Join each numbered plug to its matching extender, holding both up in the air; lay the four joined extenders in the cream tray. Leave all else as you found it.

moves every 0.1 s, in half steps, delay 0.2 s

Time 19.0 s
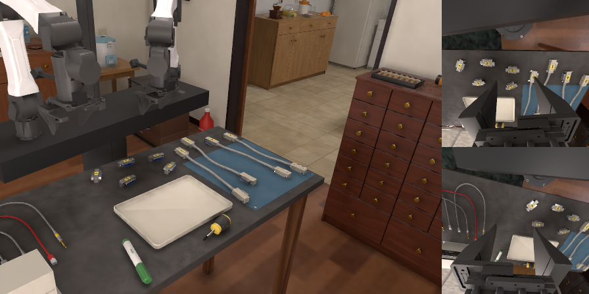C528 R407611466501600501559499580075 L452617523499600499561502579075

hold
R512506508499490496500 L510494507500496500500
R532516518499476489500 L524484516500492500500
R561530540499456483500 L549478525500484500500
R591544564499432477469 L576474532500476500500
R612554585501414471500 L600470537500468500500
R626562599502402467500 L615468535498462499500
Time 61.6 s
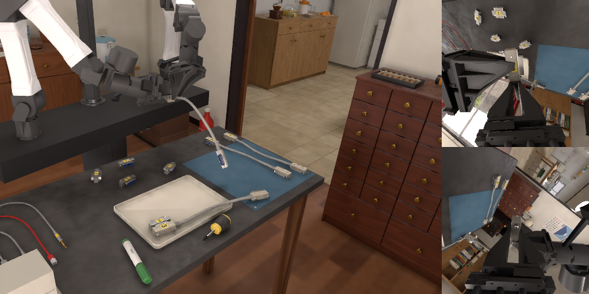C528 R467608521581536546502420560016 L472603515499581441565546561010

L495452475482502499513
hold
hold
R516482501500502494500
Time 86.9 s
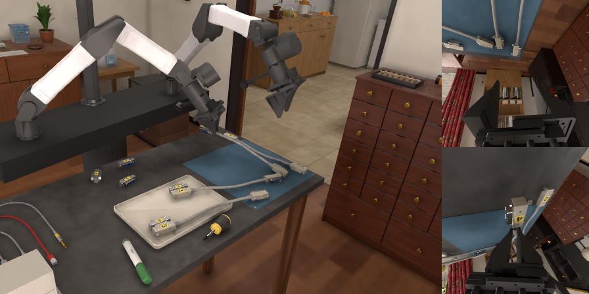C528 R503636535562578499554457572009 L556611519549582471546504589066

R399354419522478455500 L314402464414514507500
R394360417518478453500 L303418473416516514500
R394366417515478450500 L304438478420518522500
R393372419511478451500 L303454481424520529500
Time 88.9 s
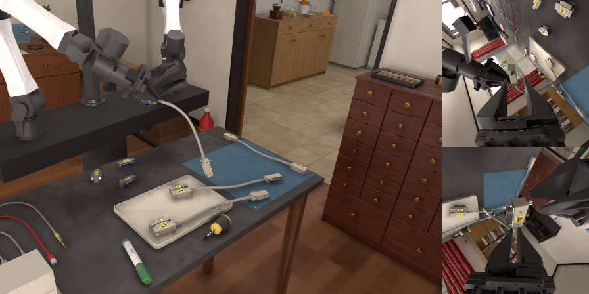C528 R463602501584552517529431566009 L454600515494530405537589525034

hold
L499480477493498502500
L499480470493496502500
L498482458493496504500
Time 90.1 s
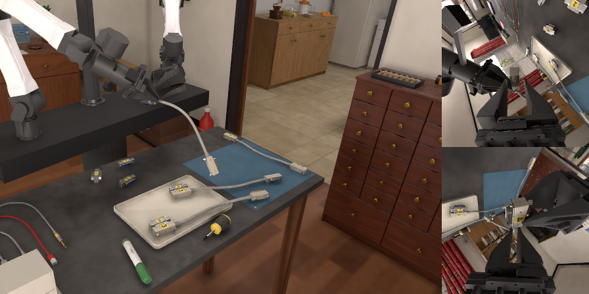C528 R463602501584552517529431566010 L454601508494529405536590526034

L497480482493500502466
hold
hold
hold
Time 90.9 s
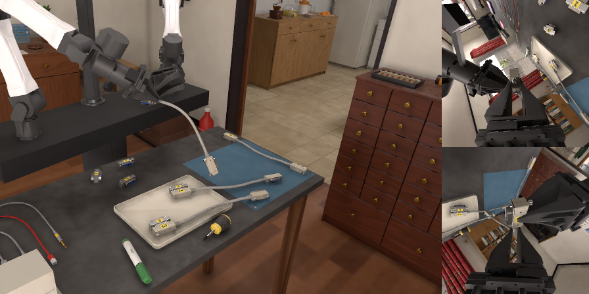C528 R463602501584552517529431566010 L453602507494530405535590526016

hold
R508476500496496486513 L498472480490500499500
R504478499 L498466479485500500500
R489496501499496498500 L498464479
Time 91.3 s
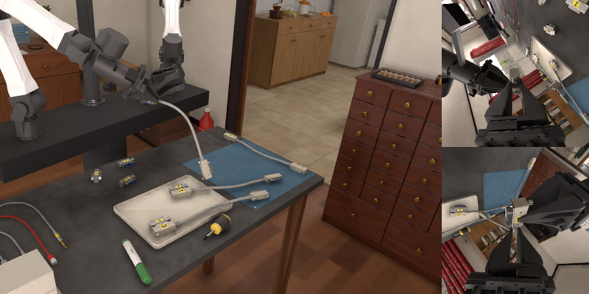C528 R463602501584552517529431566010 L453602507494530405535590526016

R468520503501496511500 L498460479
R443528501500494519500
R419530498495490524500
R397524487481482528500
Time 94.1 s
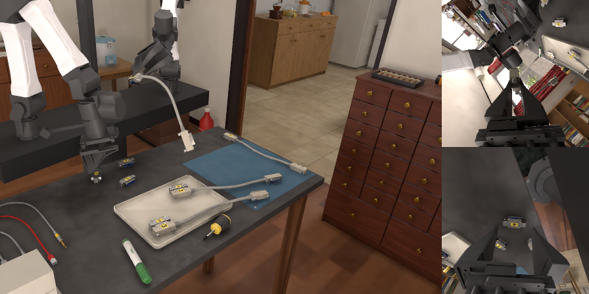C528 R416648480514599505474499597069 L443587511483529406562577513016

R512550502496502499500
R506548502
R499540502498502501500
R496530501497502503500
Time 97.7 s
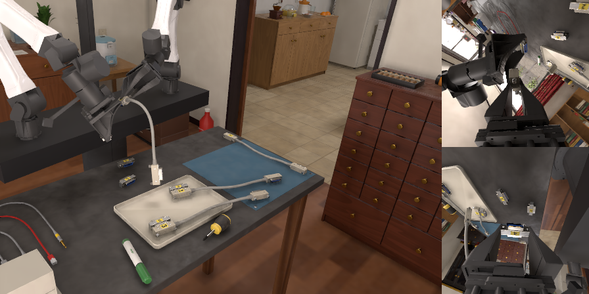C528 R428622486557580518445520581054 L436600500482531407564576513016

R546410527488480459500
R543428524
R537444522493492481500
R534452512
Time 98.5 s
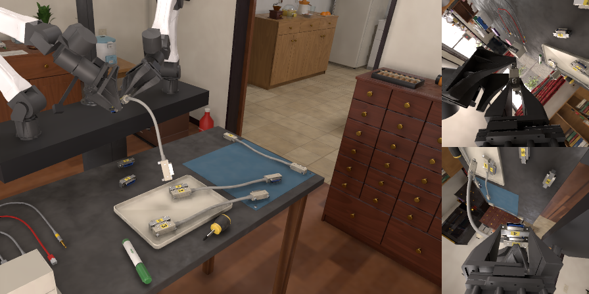C528 R434607493571565526438540568054 L436600500482530406564576512016

R518476497
hold
hold
hold
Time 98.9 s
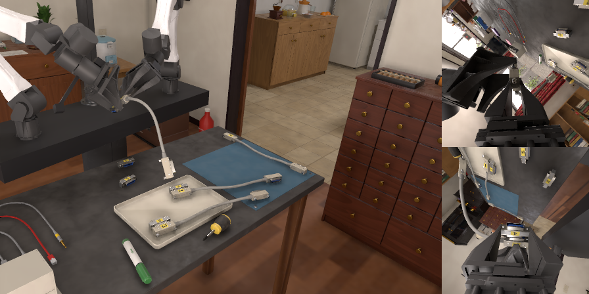C528 R434607493571566526438540568054 L436600500482530406564576512016

hold
hold
hold
hold
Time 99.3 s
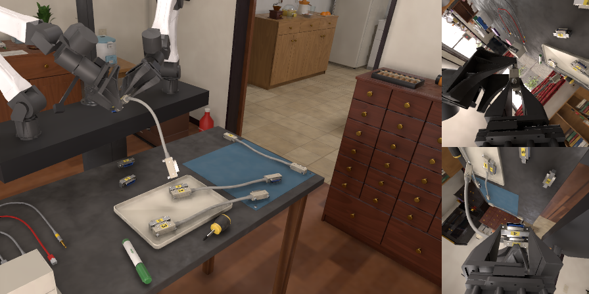C528 R434607493571566526438540568054 L436600500482530406564576512016

hold
hold
hold
hold
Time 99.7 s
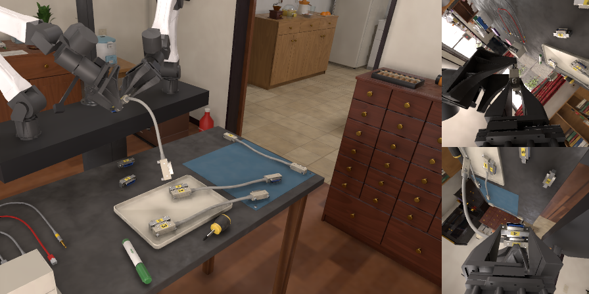C528 R434607493571566526438540568054 L436600500482530406564576512016

hold
R511484505500498494500 L498458480483500501500
R505490512499494496500 L498464485485500500500
R504490516501492496500 L498464487
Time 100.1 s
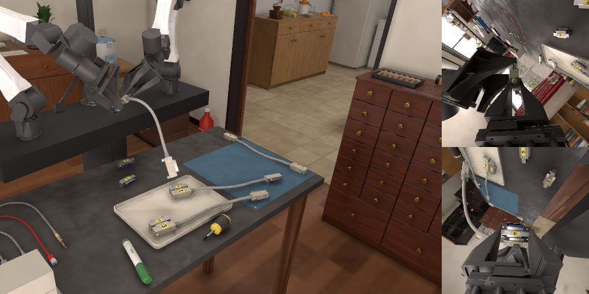C528 R434607493571566526438540568054 L436600500482530406564576512016

R504490520501492496500 L498466487
R513478519503492490500 L495474490490502499500
R519468520505490485500 L494478492
R516472524508488488500 L498460485484500499500
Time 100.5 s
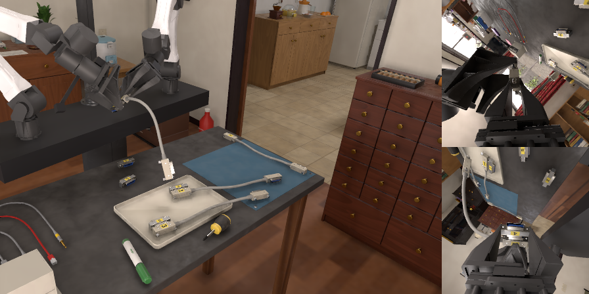C528 R434607494570566527437540566054 L436600500482530406564576512016

R510482530511486493500 L503440476475496501500
R502490534513486498500 L507420469468494501500
R498494539515484498500 L511408466462492501500
R506486542516482495500 L507414464465494500500
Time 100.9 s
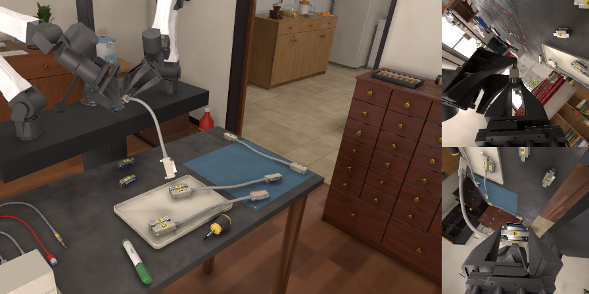C528 R434607494570566527437540566054 L436600500482530406564576512016

R516472545514480488500 L499430468470498501500
R537444543513478472500 L486470479485502500500
R556416542510478459500 L474506488498508499500
R559410541509476457500 L473514492502508501500
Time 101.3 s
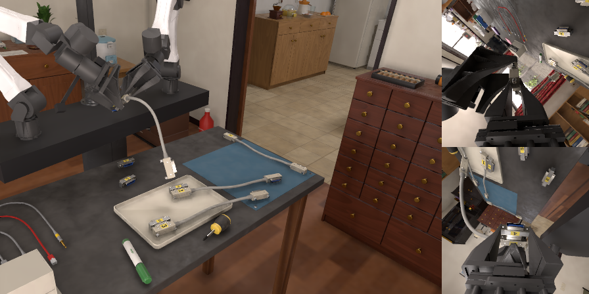C528 R434607495570566528436540566054 L436599500483529406564576512016

R559410541
hold
R558410543511476457500
hold
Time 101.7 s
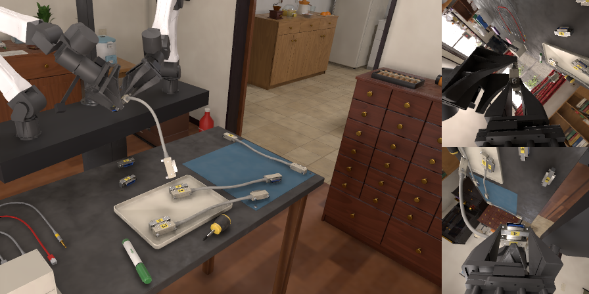C528 R435607495571565528437540566054 L436600500482529406564576512016

R561402548512474454500 L473516494502508499500
R576354572517460432500 L454538500511512497500
R591296599520444408500 L433562509520518496500
R598246622522428387500 L417588518528522496500
R601204642523416369500 L406610528537528497500
R600186650525410363500 L403618535540530500500
R602176657524406359500 L402622539540532500500
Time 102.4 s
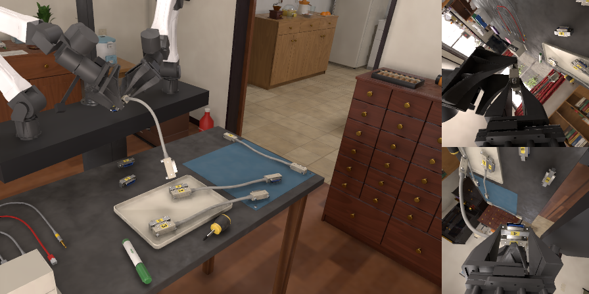C528 R435607495571565528437540566054 L435600499483530406564575513016

R602174659 L407620545
R600188652523410363500 L414612543537530501500
R594258617521432391500 L439576534527524502500
R580340575517456426500 L468538522514516502500
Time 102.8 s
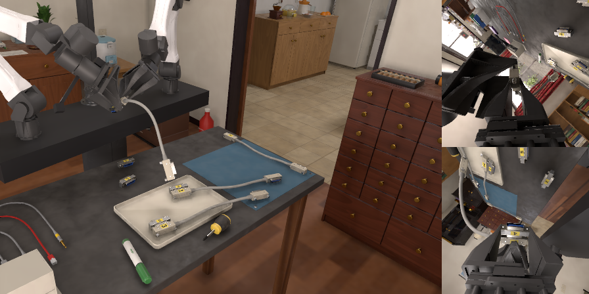C528 R435606495571564529437540566054 L434602498484531406565575514016

R543416536508478461500 L491502508499508502500
R506482502500498492500 L507464496487502500500
R481516488497508510500 L517442493481498500500
R465532479494512519500 L520432489477496499500
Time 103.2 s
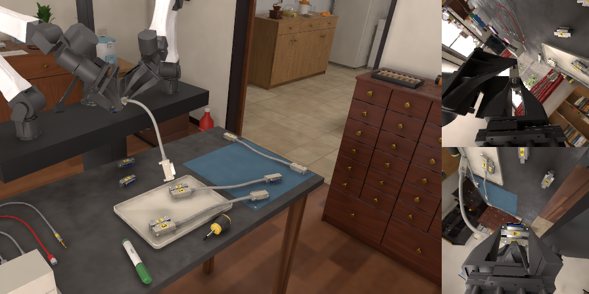C528 R434607494570565528436541566054 L434601498484530406565575514016

R482518490499506510500 L512446493481498500500
R503496505502500499500 L499462496485502500500
R507490511504496495500 L497466497487502500500
hold
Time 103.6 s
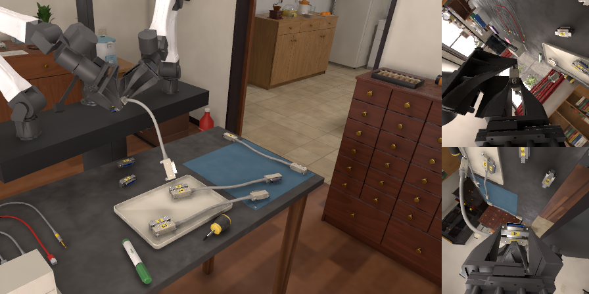C528 R434607493570566526437541566054 L436600498485529406564575513016

L497466497
R508490507
R508490507502498494512
hold
hold
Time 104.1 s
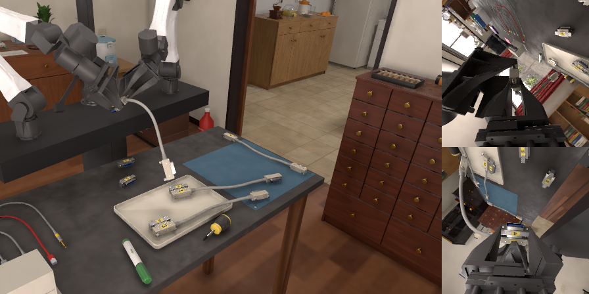C528 R434607494570566526437541566054 L435600498485529406564575513016

hold
R506490506503498497500
R496490505502496499500
R485488502501496502500 L499462496
R469482499503496505500 L504450487484496504500
R455472497506500506500 L511440478483490507500
R456454493519518506500 L521450471488484511500
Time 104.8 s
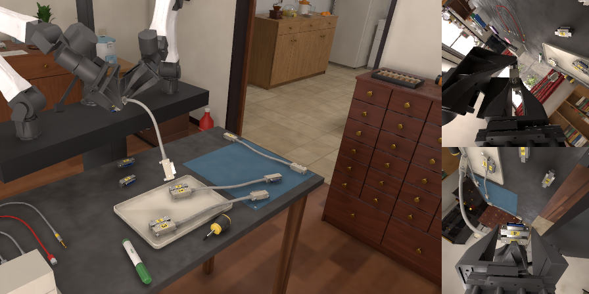C528 R434607494570566527437540566066 L435600498485529406564575513016

R464440493532536504500 L531462468491478514500
R483438493544560505500 L531464466494478513500
R500444494556580507460 L530462465
R512452495567592508460
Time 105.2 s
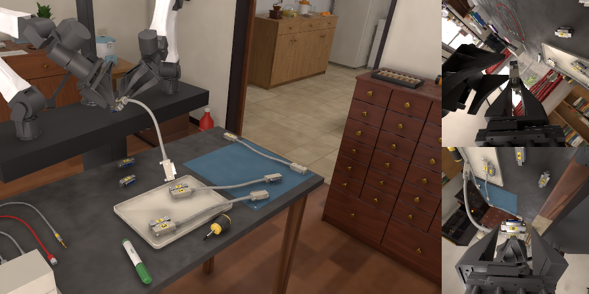C528 R429602491572565524442536573066 L436600497488530405561577517016

R518460495573600508460
R522460496576602504500
R527458500578600499500
R526462496579602495500
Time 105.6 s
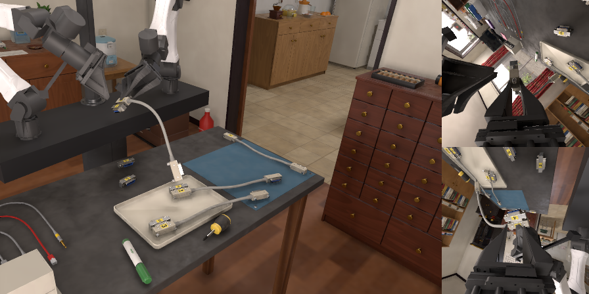C528 R429597491576564515471512595024 L438600496491531405559578521016

R524466491580604491500 L511464476487494502500
R526466489579600487500
R531464489575592481500
R540472491561576479500
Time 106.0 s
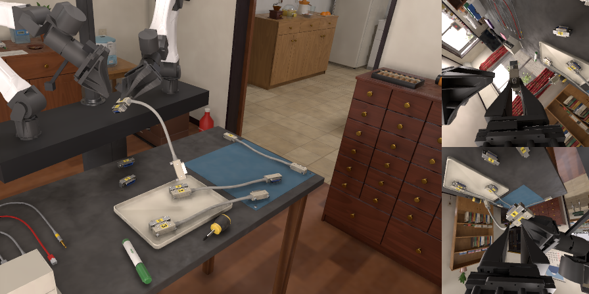C528 R430595491578562503512479597024 L438600496492532405558578521016

R547488496548556481500
R551514499 L511462476
R550534501518520495500
R539538502508510500500
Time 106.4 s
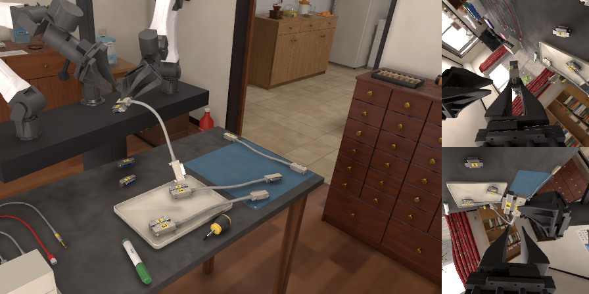C528 R434591491582557493538454580024 L438600496492532406558578521016

R525530499504504501500
R515516498502504501500
hold
hold
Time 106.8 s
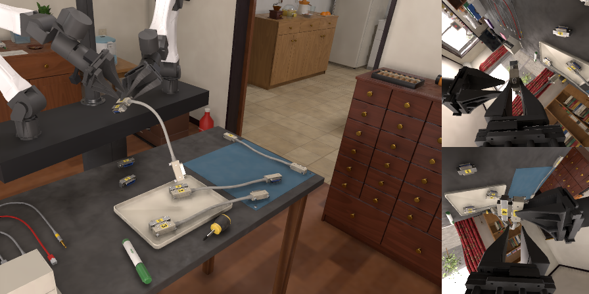C528 R439596491581559493542450576024 L438600496492532406558578521016

hold
R515502492499506496500
R526502485500506494500
R539508481499508491500
R546514481
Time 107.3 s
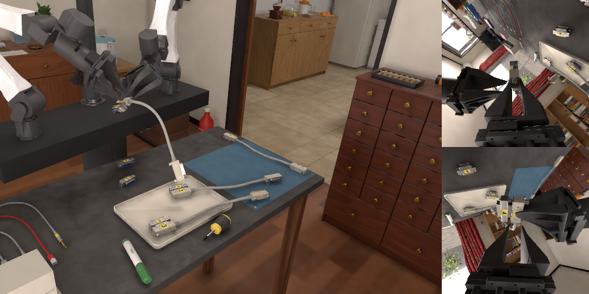C528 R439596491581558493543450576024 L438600496492532405558578521016

R545522489499504496500
R539528497501502498500
R527526502500500500500
R515524505502502501500
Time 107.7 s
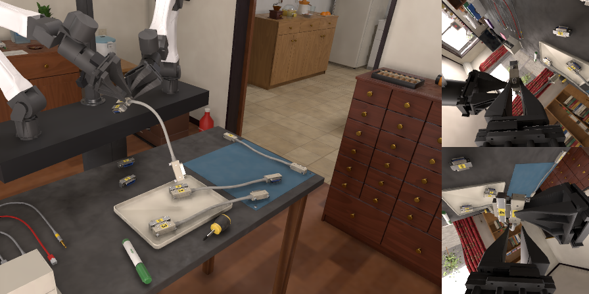C528 R445598490582557492543450575024 L438600496492532405558579521016

hold
R505514504502502501500
hold
R502512499500502500476
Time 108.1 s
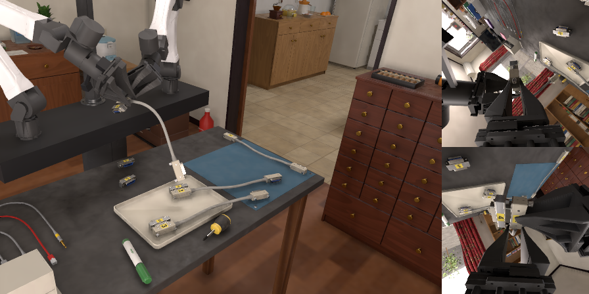C528 R447600490582557492542450576024 L438600496492532405558579521016

hold
R502510499500502500500
hold
hold
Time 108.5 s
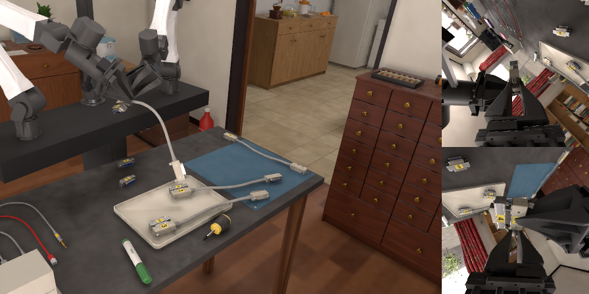C528 R447600490581558492543450576010 L438600496492532405558578521016

hold
hold
L510474482493494502513
L510486488498494501500
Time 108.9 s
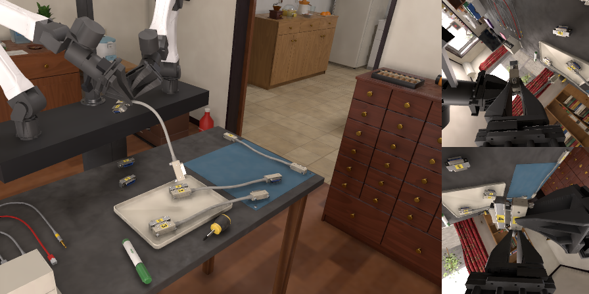C528 R447600490581558492543450576010 L438600496492532405558578521016

L512496502502494501500
R506500500499500498500 L514504517504496501500
R522470496493494488500 L514504536506496502500
R543444490486486477500 L513500552508496502500
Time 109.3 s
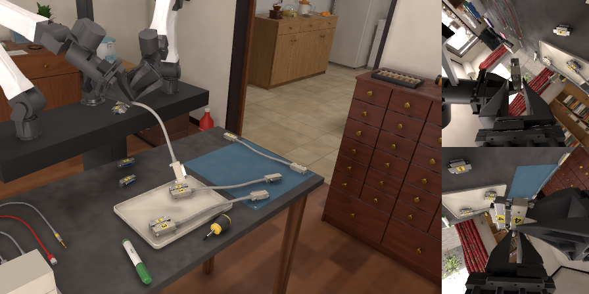C528 R447602490581559492543451575010 L439600496492532405558578521029

R571440480474470475500 L511496566508498502500
R606436470461456476500 L506490569505500504500
R646436455449440476500 L504490554503502503500
R673442446440430477500 L505498539503500503500
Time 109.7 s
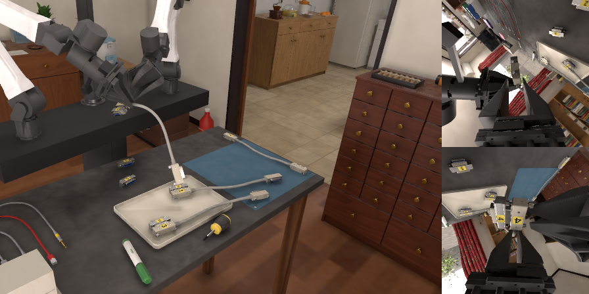C528 R449602489580560495539455580010 L439598502492532406558578522029

R685460444439422481500
R685476442438418485500 L505512518
R684488439440418486500
R683494437441418482500
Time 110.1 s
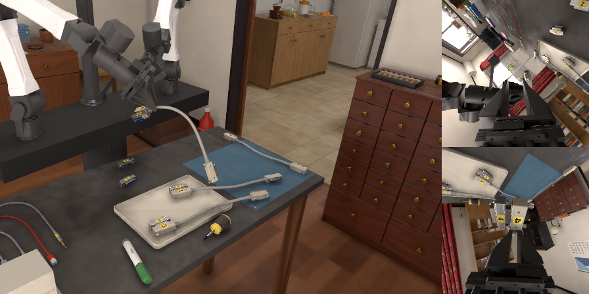C528 R471601481580560505514473595010 L439597505492531405558579521029

R679502440443418482500
R678512439445420481500
R673520442451426477500
R661528445456434474500
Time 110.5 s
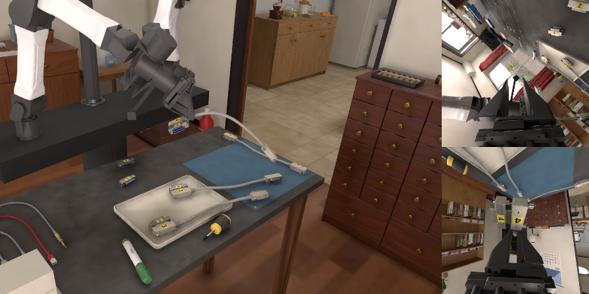C528 R497602472579559516482497598010 L439597505492532406558578521029

R628548449465448477500
R586570453473462485500
R513612458483474516500
R445646462487484548500
